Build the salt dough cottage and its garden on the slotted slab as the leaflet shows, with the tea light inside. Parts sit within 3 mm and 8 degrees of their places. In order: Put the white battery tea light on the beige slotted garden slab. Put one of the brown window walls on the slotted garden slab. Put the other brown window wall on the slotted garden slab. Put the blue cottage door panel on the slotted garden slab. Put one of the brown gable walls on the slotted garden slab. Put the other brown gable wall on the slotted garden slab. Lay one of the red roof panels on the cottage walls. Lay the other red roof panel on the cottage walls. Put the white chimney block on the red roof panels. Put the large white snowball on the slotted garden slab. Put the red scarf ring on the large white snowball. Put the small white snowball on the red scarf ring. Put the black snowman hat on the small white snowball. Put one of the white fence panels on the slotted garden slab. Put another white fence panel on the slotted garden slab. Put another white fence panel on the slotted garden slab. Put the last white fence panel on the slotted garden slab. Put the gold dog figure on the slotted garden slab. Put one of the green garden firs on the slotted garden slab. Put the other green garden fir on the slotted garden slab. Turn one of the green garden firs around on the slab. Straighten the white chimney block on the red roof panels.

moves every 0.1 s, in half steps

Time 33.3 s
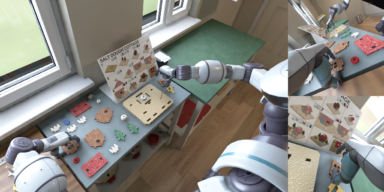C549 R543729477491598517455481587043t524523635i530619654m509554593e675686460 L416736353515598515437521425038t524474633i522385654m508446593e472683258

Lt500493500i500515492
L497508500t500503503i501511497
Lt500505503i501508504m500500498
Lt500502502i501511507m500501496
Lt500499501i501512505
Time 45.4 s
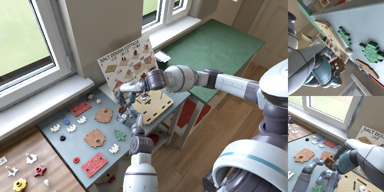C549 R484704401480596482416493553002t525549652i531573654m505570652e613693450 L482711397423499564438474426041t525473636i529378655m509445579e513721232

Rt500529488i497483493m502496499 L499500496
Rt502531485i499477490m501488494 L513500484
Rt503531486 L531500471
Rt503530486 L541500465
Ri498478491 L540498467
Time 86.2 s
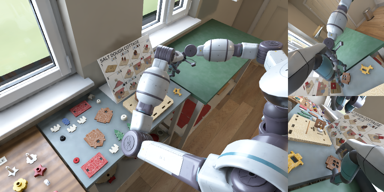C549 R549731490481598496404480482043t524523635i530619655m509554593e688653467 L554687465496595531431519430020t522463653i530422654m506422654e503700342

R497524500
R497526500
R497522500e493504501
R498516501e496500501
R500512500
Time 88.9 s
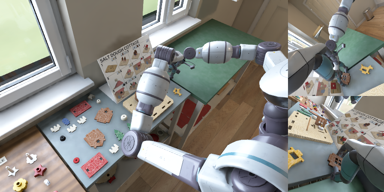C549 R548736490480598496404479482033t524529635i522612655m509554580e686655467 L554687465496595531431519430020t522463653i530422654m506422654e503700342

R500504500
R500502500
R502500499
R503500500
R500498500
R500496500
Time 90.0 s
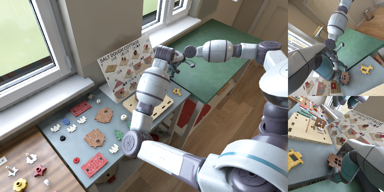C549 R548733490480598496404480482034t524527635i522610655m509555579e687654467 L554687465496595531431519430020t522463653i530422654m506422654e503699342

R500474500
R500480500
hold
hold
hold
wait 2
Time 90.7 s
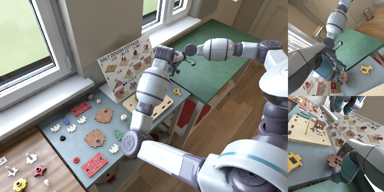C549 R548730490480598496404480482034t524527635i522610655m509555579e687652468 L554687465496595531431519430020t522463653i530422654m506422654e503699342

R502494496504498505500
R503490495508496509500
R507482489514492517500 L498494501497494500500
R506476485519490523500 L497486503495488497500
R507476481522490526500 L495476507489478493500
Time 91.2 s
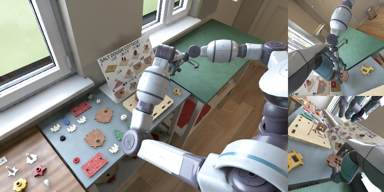C549 R549725488467594505408470473034t524527635i522610655m509555579e693653466 L553686465496596528436519426020t522463653i530422654m506422654e503699343

R509476482523490528500 L491470508485472492500e487460522
R509478482525492526500 L491468511482468491500e475442523
R507480481526494525500 L489472512482466491500e482448525
R506484479528496526500 L490480513482466491500
R506486479529498525500 L490486513482466491500
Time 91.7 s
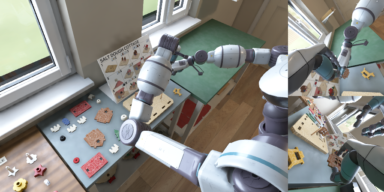C549 R550720483446581524419458460034t524527635i522610655m509555579e705655460 L551679467497599511462509408020t522463653i530422654m506422654e500688349

R507488481529502522500t499503499m500501499 L493492516484468493500
R505488481528504521500 L491498518485468492500
R505492481525504518500 L492504515486470493500
R504494483523504515500 L493506514488474495500
R503494485523506515500 L493508514488476495500
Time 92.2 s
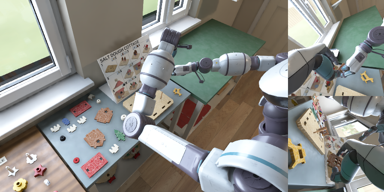C549 R551716480436564543424456452035t524528636i522610655m509556578e713662454 L549679471503600498488498401020t522463653i530422654m506422654e504684356

R503494482526508515500 L494510515486476493500
R502492477530512514500e520548470 L493514516486472493500e504478517
R501490476532516513500e515544474 L496516517486472493500e492466512
R502492477532518510500 L495518512488474495500e493472511
R502496477531518508500 L495524510489480496500
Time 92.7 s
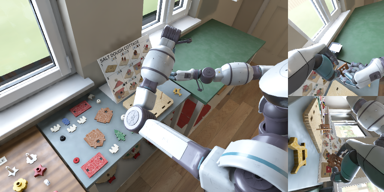C549 R552713476437543565422461451034t524528636i522610655m509556578e717673448 L548683474511599487511486402020t522463653i530422654m506422654e504679360

R499496477531520505500 L498524507492484496500
R499500477531522503500 L501528504495490497500
R499502477531524500500 L502532499497494497500
R499508477529524497500 L503534495
R499508480525524495500 L503532495
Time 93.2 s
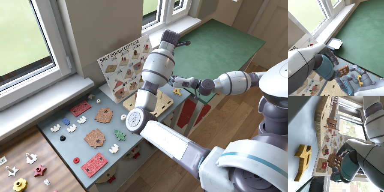C549 R552713471452522585413473458034t524528636i522610655m509556578e714680447 L548691474514598484517482403020t522463653i530422654m506422654e506682360

R500506484519520495500 L505526496
R499504490515514496500 L503520497
R500502494
hold
R499500498500502500500
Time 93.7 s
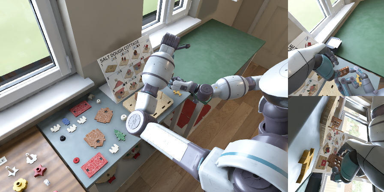C549 R553713469460516590409478464034t524528636i522610655m509556578e710686446 L549694474514598484517482403020t522463653i530422654m506422654e507685359

hold
hold
hold
hold
L500506497501498502500
L499514496
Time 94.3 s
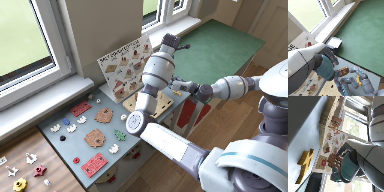C549 R553713469461516591409478464034t524528636i522610655m509556578e710687446 L549695473513598485518483403020t522463653i530422654m506422654e507685358

L499524493503498500500
L500530494
L502534493502498499500
L503530495
L505526496
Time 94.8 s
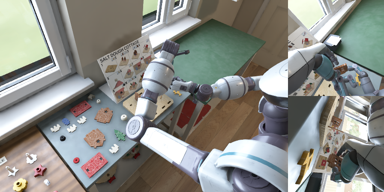C549 R553713469461516591409478464034t524528636i522610655m509556578e710687446 L549703472514598487519484403020t522463653i530422654m506422654e507690355

L502516499
L500508500
hold
hold
hold
Lt503479497i500517495m501517492
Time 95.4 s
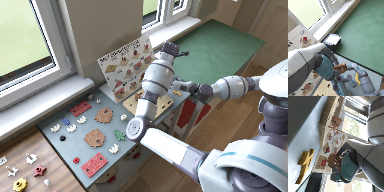C549 R553713469461516591409478464034t524528636i522610655m509556578e710687446 L549704472514598486519484403019t522462653i530422654m506422654e507691354

Lt504474493i500518494
Lt504474492i499518493m501516491
Lt505468485i499517492m501516490
Lt505467484
hold
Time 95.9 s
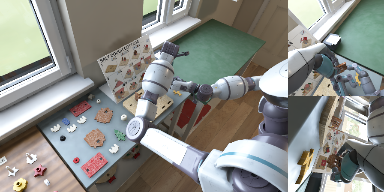C549 R553713469461516591409478464034t524528636i522609655m509556578e710687446 L549704472514598487519484403001t525453652i532431652m511432649e507691354

Lt503467484
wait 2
Rt500501500i500499500
R500502500t500501500i500498501
Rt500501500i499497501
Ri499497501
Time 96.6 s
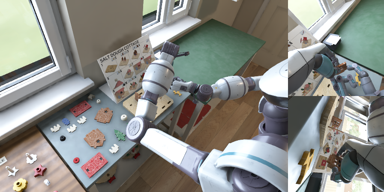C549 R553713469461516591409478464035t524528637i521610656m509556578e710687446 L549704472514598487519484403001t525453652i532431652m512432649e507691354

Ri499499501
Rt500500499i500501500
hold
Ri501506499
Ri501506499
Ri501504500
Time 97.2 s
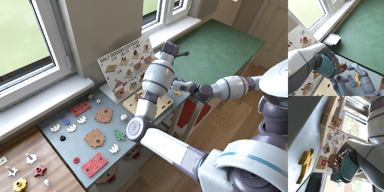C549 R553713469461516591409478464037t524528636i521614656m509556578e710687446 L549704472514598487519484403001t525453652i532431652m512432649e507691354

Ri500501500
hold
Ri499501500 Lt498487497i497496502m497505498
R501500502 Lt498483495i497505499m495495504
R504498499i500502500 Lt500470488i497514495m495499502
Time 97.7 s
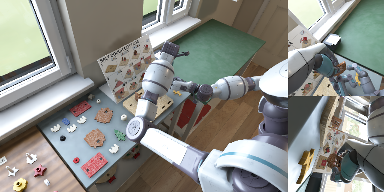C549 R553713469461516591409478464039t524528636i521618656m509556578e710687446 L550704472514598487519484403003t524451652i530427654m508429652e507691354

R511496483i503505499 Lt501467484i499522490m497503499
R517494462 Lt503469485i500523490m499510495
R520492452i503504499 Lm500511495
R521492454i503502500e513490497
R514496473i503501500 L495500497499504498500t503470486m501511495
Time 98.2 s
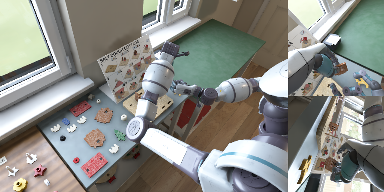C549 R557712460461516590409478464041t524528636i525623655m509556578e713685444 L550704472514598487519484403002t523450652i532428654m506427652e507691354

R505498490i503501500 L488500495500512497500
Ri503500500 L469502492504520492500
Ri503501500 L455502490507528489500
L443502488505532488500
L443500488505534488500
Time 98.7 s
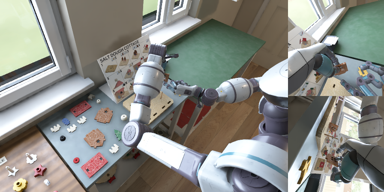C549 R558712459461516591409478464042t524528636i529624655m509556578e713685445 L542704470518597486499486401002t523450652i532428654m507427652e503692349

L441500489505532488500
L444502490507534486500e479492481
L443502491508534488500m500512494
L441502489508534488500
L446500488507532486500
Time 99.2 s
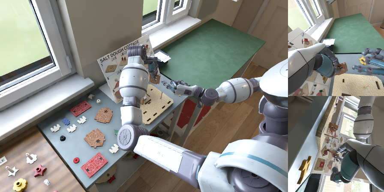C549 R558712459461516591409478464042t524528636i530624655m509556578e713685444 L526705467525596486465495407002t523450652i532428654m507427652e498690345

L449500486505532488500
R500500500 L450500482507534489500
L454500479507534489500
L461500473507534489500
L470502465505534488500
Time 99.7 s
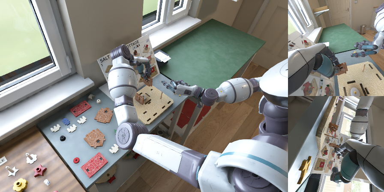C549 R558712459461516591409478464042t524528636i530624655m509556578e713685444 L515704462530594484441505419002t523450652i532428654m507427652e496687345

L487506451504532489500
L504508439505530490500t502470487m500513494e484510472
L513522447504522492500e476510462
L512534461500514494500e484512469
L510536481
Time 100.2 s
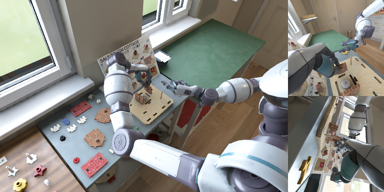C549 R558712459461516591409478464042t524528636i530624655m509556578e713685444 L515709449533592480425513435002t523451653i532429653m506428652e493690339

L508526494
L504516499
L502506499500500500500
hold
Lt502469486m501513493
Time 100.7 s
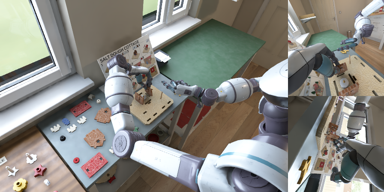C549 R558712459461516591409478464042t524528636i530624655m509556578e713685445 L516712448534592480425514436002t523451653i532429653m506429652e493692338

hold
hold
hold
L499504498502494499500
L495508497503486497500
L493514495505484496500
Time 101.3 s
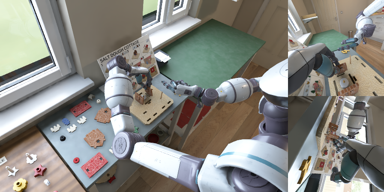C549 R558712459461516591409478464042t524528636i530624655m509556578e713685445 L516713448535592482428515432002t523451653i532430653m507429652e493693336

L495514497503488497500
L499514498502492499500
L500508500
hold
hold
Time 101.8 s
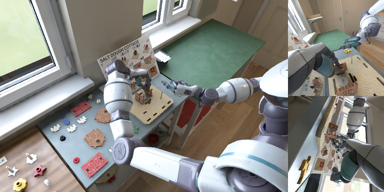C549 R558711459461516591409478464042t524528636i530624655m509556578e713685445 L515715448537592486432517428001t523451653i532430653m507429651e493696332

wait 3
L500502500
L500500500502500499500
L499500498
L497500497
L497500497
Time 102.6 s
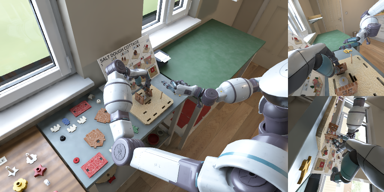C549 R558712459461516591409478464042t524528636i530624655m509556578e713685445 L515715448538592487433518428002t523451653i532430653m507429651e493697332

L497500497
L495500497
L492502496
L494502500
L497504503
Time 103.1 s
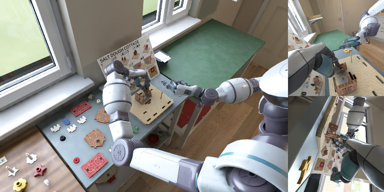C549 R558712459461516591409478464042t524528636i530624655m509556578e713685445 L513715447538592487433518428002t523451653i532430653m507429651e493697331

L500504506498500504500
L501504507495500507500
L509502508492500512500
L518506509489500517500
L522506508491500523500
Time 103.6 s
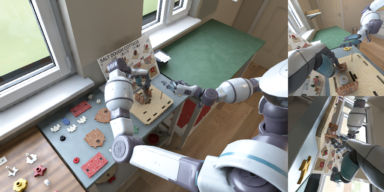C549 R558712459461516591409478464042t524528636i530624655m509556578e713685445 L515716449531593482432508428002t523451653i532430653m507429651e493694334

L522504505495500525500
L515504503499500517500
L507504502501500507500
hold
hold
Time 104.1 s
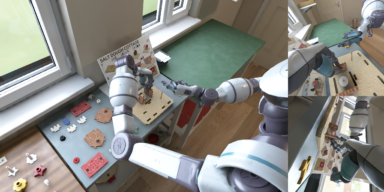C549 R558712459461516591409478464042t524528636i530624655m509556578e713685444 L517717449519596480431498428001t523451653i532430653m507429651e492692335

L500502500500500500500t501477491i497517493m500509496
L500500500t500492497i499506498m500503498
Lt500501500i501500500m500499500
Li501499500
Li501499500m500499500
Lt500500499i500499500m500499500
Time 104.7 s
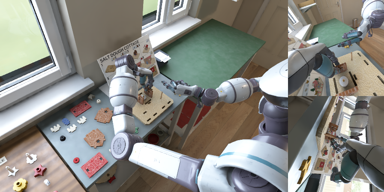C549 R558712459461516591409478464042t524528636i530624655m509556578e713685445 L517717449519596480431498428006t523454653i532428654m507427652e492692335

Lt500502500i500497500m500497500
L498498501t499507500i500493500m500493501
L497486503t499510500i499492501m500492502
L498472504t499507500i498495501m499494502
L498464504i498499501m499498502
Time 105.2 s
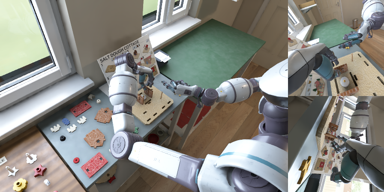C549 R558712459461516591409478464042t524528636i530624655m509556578e713685445 L517714450519596480431498427022t522462653i531420654m507419653e492691336

L498466504i499501500
L497478503m500502500
Li500501500m500502500
Lm500502500
Lt499500500
hold
Lt499505501i499493502m500505497
